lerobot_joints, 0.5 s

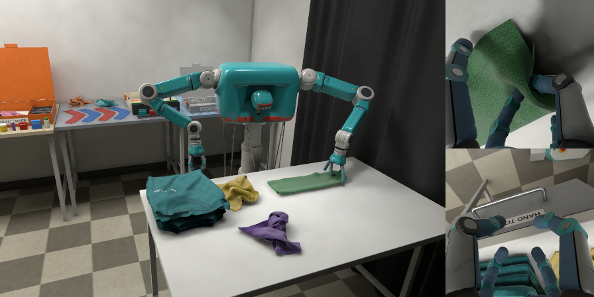R joints 17 82 -72 138 26 -57 38, 218 -345 848, 21 5 -98, 74 64 19, 50, tips 0 -32 123, 32 0 123, 0 32 123, -31 0 123. L joints 38 74 -76 110 67 -52 -30, 329 371 827, 2 -10 -99, -19 98 -10, 3, tips 0 20 121, 75 0 122, 0 4 118, -76 0 122. Torso joints 555. Base. Camera 1773 -472 1615, -91 15 -39, 15 99 3
{"right_j1.pos": 17.2, "right_j2.pos": 81.6, "right_j3.pos": -72.5, "right_j4.pos": 137.6, "right_j5.pos": 26.0, "right_j6.pos": -56.6, "right_j7.pos": 38.4, "right_grip.pos": 40, "right_thumb_x.pos": 0.0, "right_thumb_y.pos": -31.9, "right_thumb_z.pos": 122.7, "right_index_x.pos": 31.7, "right_index_y.pos": 0.0, "right_index_z.pos": 123.2, "right_middle_x.pos": 0.0, "right_middle_y.pos": 31.5, "right_middle_z.pos": 122.8, "right_ring_x.pos": -31.5, "right_ring_y.pos": 0.0, "right_ring_z.pos": 122.8, "left_j1.pos": 37.6, "left_j2.pos": 73.9, "left_j3.pos": -76.1, "left_j4.pos": 110.0, "left_j5.pos": 67.1, "left_j6.pos": -52.4, "left_j7.pos": -29.9, "left_grip.pos": 2, "left_thumb_x.pos": 0.0, "left_thumb_y.pos": 19.9, "left_thumb_z.pos": 121.1, "left_index_x.pos": 75.3, "left_index_y.pos": 0.0, "left_index_z.pos": 121.6, "left_middle_x.pos": 0.0, "left_middle_y.pos": 3.6, "left_middle_z.pos": 118.3, "left_ring_x.pos": -75.9, "left_ring_y.pos": 0.0, "left_ring_z.pos": 121.9, "t1.pos": 555.4, "forward.pos": 0.0, "left.pos": 0.0, "turn_left.pos": 0.0}

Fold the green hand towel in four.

{"right_j1.pos": 17.2, "right_j2.pos": 81.6, "right_j3.pos": -72.5, "right_j4.pos": 137.6, "right_j5.pos": 26.0, "right_j6.pos": -56.6, "right_j7.pos": 38.4, "right_grip.pos": 40, "right_thumb_x.pos": 0.0, "right_thumb_y.pos": -32.0, "right_thumb_z.pos": 122.7, "right_index_x.pos": 31.7, "right_index_y.pos": 0.0, "right_index_z.pos": 122.8, "right_middle_x.pos": 0.0, "right_middle_y.pos": 31.4, "right_middle_z.pos": 122.8, "right_ring_x.pos": -32.0, "right_ring_y.pos": 0.0, "right_ring_z.pos": 122.7, "left_j1.pos": 43.2, "left_j2.pos": 74.9, "left_j3.pos": -74.4, "left_j4.pos": 117.7, "left_j5.pos": 67.3, "left_j6.pos": -63.5, "left_j7.pos": -22.7, "left_grip.pos": 0, "left_thumb_x.pos": 0.0, "left_thumb_y.pos": 1.2, "left_thumb_z.pos": 111.0, "left_index_x.pos": 75.9, "left_index_y.pos": 0.0, "left_index_z.pos": 121.5, "left_middle_x.pos": 0.0, "left_middle_y.pos": 26.3, "left_middle_z.pos": 97.0, "left_ring_x.pos": -76.2, "left_ring_y.pos": 0.0, "left_ring_z.pos": 121.8, "t1.pos": 555.4, "forward.pos": -0.1, "left.pos": 0.0, "turn_left.pos": 0.0}
